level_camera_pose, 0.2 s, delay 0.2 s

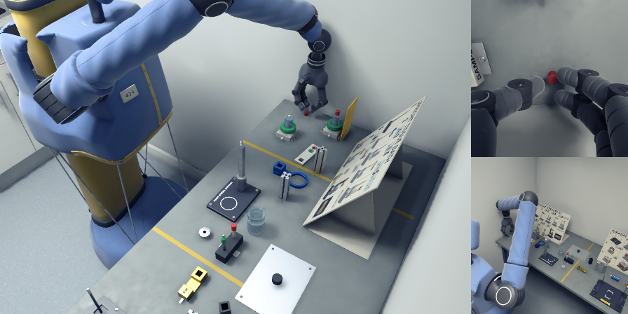R 264 855 1151, -1 100 1, -71 -1 71, 12, tips 0 -17 175, 15 18 177, -15 17 177. Base. Camera 899, -1 70 72, 100 1 0
R566714538499600501429499571012t500500500i500500500m500500500 B500500500

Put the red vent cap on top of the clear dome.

R566720538499600501429499571017t500497502i500501501m500502501
